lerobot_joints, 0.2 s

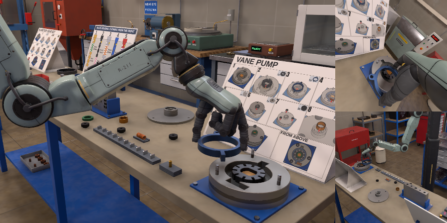R joints -24 16 99 -23 -86 36, 638 180 112, 0 1 -100, 96 -28 0, 70, tips 19 -5 149, 20 116 150, 8 54 76, -14 52 67. Torso joints 693. Base. Camera 622 -575 430, -14 94 -31, 99 15 0
{"j1.pos": -24.1, "j2.pos": 16.4, "j3.pos": 99.4, "j4.pos": -22.7, "j5.pos": -86.2, "j6.pos": 35.8, "grip.pos": 61, "thumb_x.pos": 19.2, "thumb_y.pos": -4.6, "thumb_z.pos": 148.9, "index_x.pos": 19.7, "index_y.pos": 115.5, "index_z.pos": 150.1, "middle_x.pos": 8.0, "middle_y.pos": 53.7, "middle_z.pos": 76.1, "ring_x.pos": -13.6, "ring_y.pos": 52.1, "ring_z.pos": 67.5, "t1.pos": 692.9, "forward.pos": 0.0, "left.pos": 0.0, "turn_left.pos": 0.0}

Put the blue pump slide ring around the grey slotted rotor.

{"j1.pos": -24.9, "j2.pos": 19.2, "j3.pos": 95.5, "j4.pos": -27.8, "j5.pos": -89.2, "j6.pos": 44.3, "grip.pos": 48, "thumb_x.pos": 20.3, "thumb_y.pos": 16.0, "thumb_z.pos": 150.8, "index_x.pos": 20.5, "index_y.pos": 95.3, "index_z.pos": 151.8, "middle_x.pos": 8.0, "middle_y.pos": 53.7, "middle_z.pos": 76.0, "ring_x.pos": -13.6, "ring_y.pos": 52.2, "ring_z.pos": 67.5, "t1.pos": 693.0, "forward.pos": 0.0, "left.pos": 0.0, "turn_left.pos": 0.0}
